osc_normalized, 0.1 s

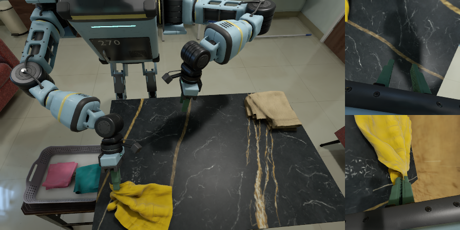R 706 7 835, 71 2 -70, 70 -2 71, 2. L 442 257 922, 12 -13 -98, -99 -2 -12, 37. Base. Camera 882 174 1471, -58 5 -81, 7 100 1

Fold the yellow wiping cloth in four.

[-0.026, -0.004, 0.087, -0.004, 0.039, 0.001, 1.00, 0.000, 0.000, 0.000, 0.000, 0.000, 0.000, 0.33, 0.000, 0.000, 0.000]
